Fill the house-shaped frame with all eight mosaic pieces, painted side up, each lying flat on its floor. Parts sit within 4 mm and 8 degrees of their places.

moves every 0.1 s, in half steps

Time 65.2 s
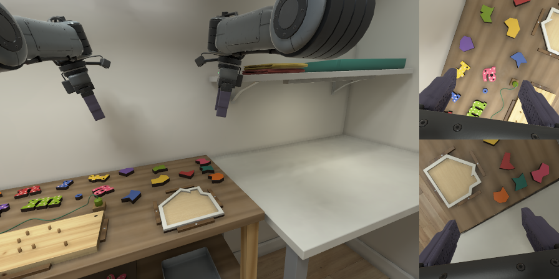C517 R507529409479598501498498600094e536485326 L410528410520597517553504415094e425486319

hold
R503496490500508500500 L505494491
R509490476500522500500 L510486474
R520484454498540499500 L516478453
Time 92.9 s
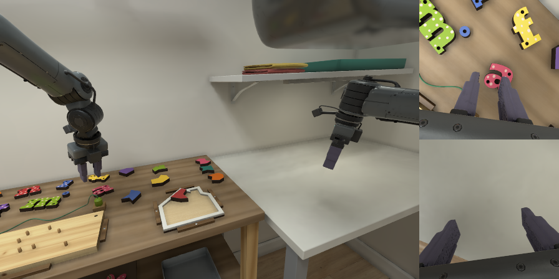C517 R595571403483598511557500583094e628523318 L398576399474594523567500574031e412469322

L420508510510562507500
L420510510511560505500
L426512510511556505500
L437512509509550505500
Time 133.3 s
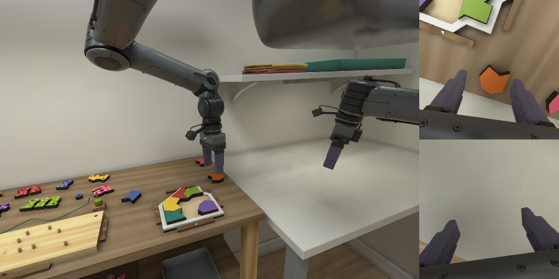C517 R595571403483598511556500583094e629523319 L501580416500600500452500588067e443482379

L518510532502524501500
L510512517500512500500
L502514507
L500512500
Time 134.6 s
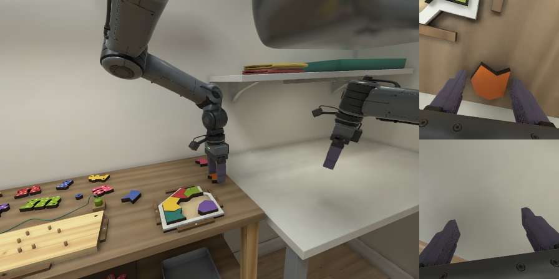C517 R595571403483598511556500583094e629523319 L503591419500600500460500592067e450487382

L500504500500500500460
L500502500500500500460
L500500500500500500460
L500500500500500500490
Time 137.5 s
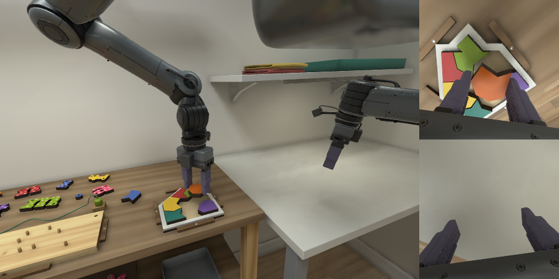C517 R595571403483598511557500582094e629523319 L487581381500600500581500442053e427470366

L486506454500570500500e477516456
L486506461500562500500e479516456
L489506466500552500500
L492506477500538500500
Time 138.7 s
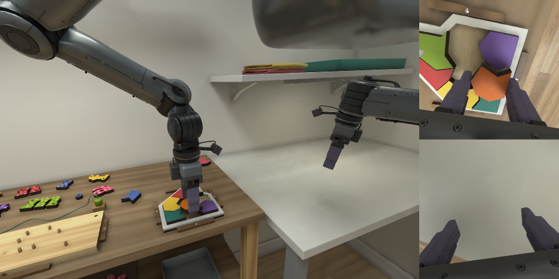C517 R595571403483598511557500583094e629523319 L484585370500600500535500406053e422476353

L502508499498502499500
L502510499
L500512500
L498514499
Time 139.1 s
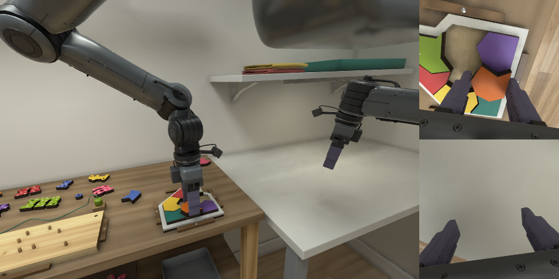C517 R595571403483598511556500583094e629523319 L484587370500600499534499406053e422477354

L500516500
L500512500
L501506498
L501504498
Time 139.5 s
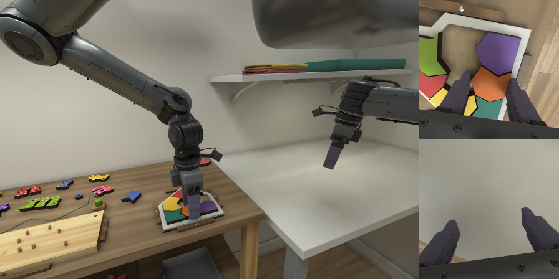C517 R595571403483598511556500583094e629523319 L484589370500600499534500406053e423478354

hold
hold
L500500500500500500510
L500500500500500500507
hold
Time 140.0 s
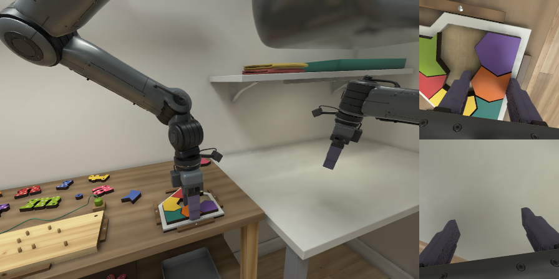C517 R595571403483598511557500583094e629523318 L484590369500600500534500406062e423479354

hold
L500498500
L500484500
L498468501500498500491
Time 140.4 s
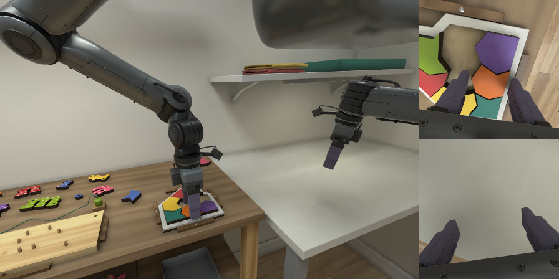C517 R595571403483598511556500583094e629523318 L484587369500600500535500406054e422478353

L481464509500490500500
L463466518500480500500
L442468527500468500500
L427472535500458500500
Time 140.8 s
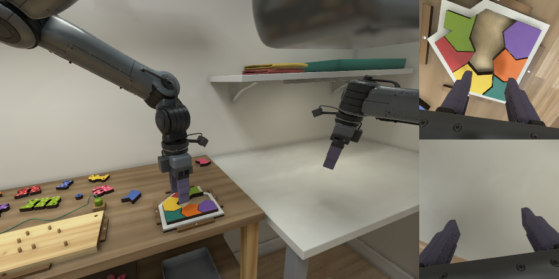C517 R595571403483598511556500583094e629523318 L474580374500600500552500415051e418471348

L420480537499454502500
L418488537499454502500
L418494539500456500500
L417500536500456500500
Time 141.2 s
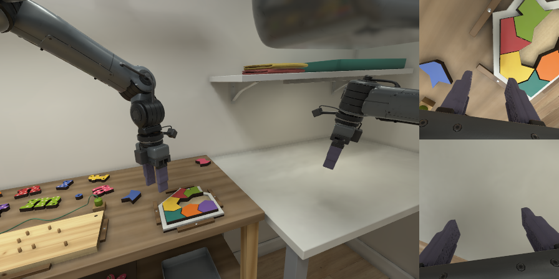C517 R595571403483598511557500583094e629523318 L456577383500600499578500438051e414466339

L417504536500454500500e494486486
L421508535500456500500
L430512532502460501500
L441514524502466501500
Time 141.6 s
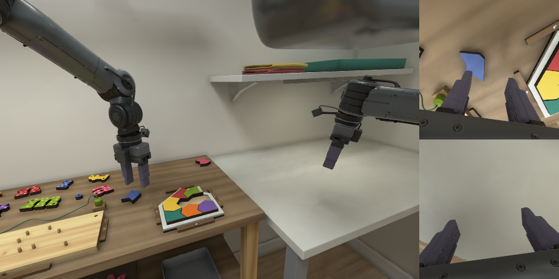C517 R595571403483598511556500583094e629523319 L439579390500600500594500467051e414465337

L458514517499478502500
L474512511499488502500
L490512505500494500500
L498514501
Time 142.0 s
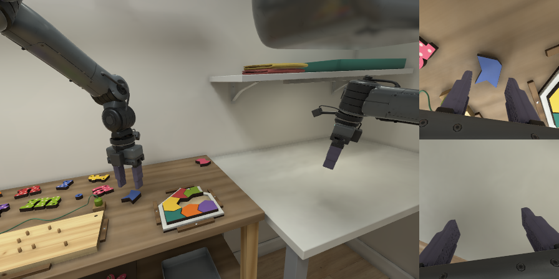C517 R595571403483598511556500583094e629523319 L434582392500600499597500475051e414466338

hold
hold
hold
hold
L501516498502500501500
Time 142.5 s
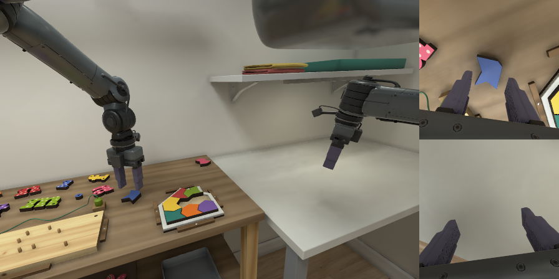C517 R595571403483598511556500583094e629523319 L434583392500600499597500475051e414467339

L501532496
L501534496
L500528500
L499520502
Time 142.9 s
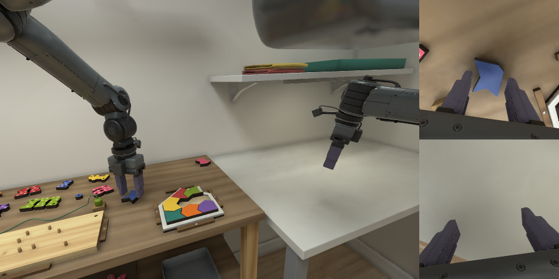C517 R595571403483598511556500583094e629523319 L434590392500600500597500475051e415470340

L500512500
hold
hold
L500500500500498500460
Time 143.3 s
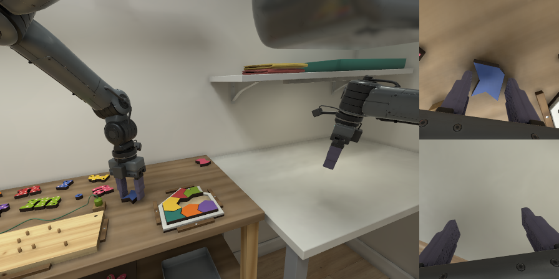C517 R595571403483598511556500583094e629523319 L434591392500600500597500475051e416471341

L500500500500498500460
L500500500500500500460
hold
L500500500500500500460
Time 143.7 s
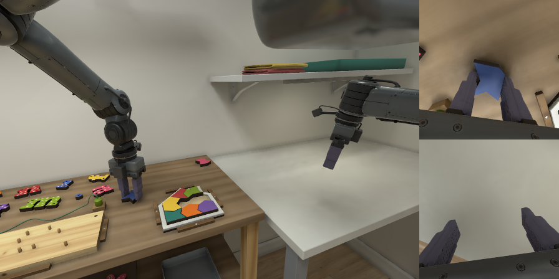C517 R595571403483598511556500583094e629523319 L434591392500600500597500476038e416471341

L500500500500500500490
L500498500500500500490
L500484500500500500490
L502472501
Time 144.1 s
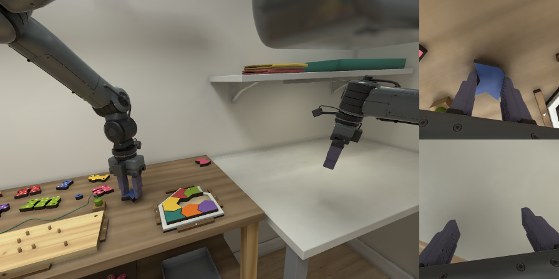C517 R595571403483598511556500583094e629524319 L435589392500600500597500476037e415470340

L515470498500496500500
L537474494500490500500
L559476492500482500500
L574478490500476500500
